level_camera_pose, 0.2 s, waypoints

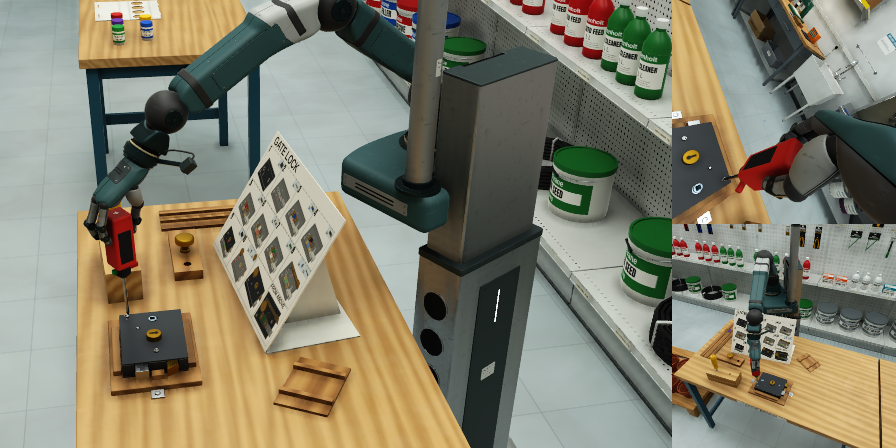R -364 847 1475, -6 99 12, -77 3 -64, 36, tips 16 20 124, 24 71 125, 6 72 126. Base. Camera 1080, 2 48 87, 100 -3 0
R409712619494599512423503436036t500500500i500500500m500500500 B500500500

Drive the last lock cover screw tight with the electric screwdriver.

R409712619494599512423503436022t501528492i498488497m499486495
